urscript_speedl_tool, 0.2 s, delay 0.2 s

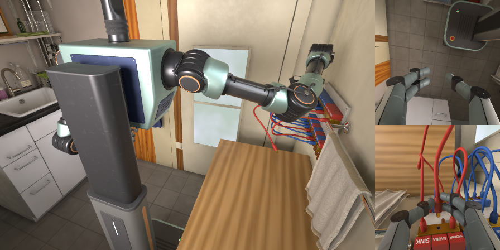R 523 374 787, 5 100 7, 36 -8 93, 9, tips 0 -13 144, 12 12 146, -12 14 146. L -373 686 935, 0 100 0, -26 0 -97, 29, tips 0 24 146, 12 -23 147, -12 -23 146. Base. Camera 1523, -1 51 86, 100 2 0

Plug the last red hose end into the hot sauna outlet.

speedl(in_tool([-0.042, -0.009, 0.035, 0.06, 0.00, 0.00]), a=5) # right
rq_move(255) # right
set_thumb([0.000, 0.000, 0.000]) # right
set_index([0.000, 0.000, 0.000]) # right
set_middle([0.000, 0.000, 0.000]) # right
speedl(in_tool([0.000, 0.000, 0.000, 0.00, 0.00, 0.00]), a=5) # left
rq_move(196) # left
set_thumb([0.000, 0.000, 0.000]) # left
set_index([0.000, 0.000, 0.000]) # left
set_middle([0.000, 0.000, 0.000]) # left
set_base([0.000, 0.000, 0.00])
